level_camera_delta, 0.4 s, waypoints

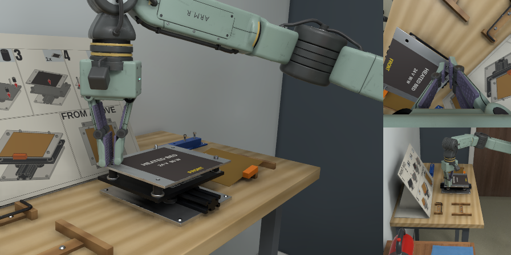R -119 174 580, 0 100 0, -100 0 4, 6. Base. Camera 259, 1 21 98, 100 -5 0

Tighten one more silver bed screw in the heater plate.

R494500503500613501494
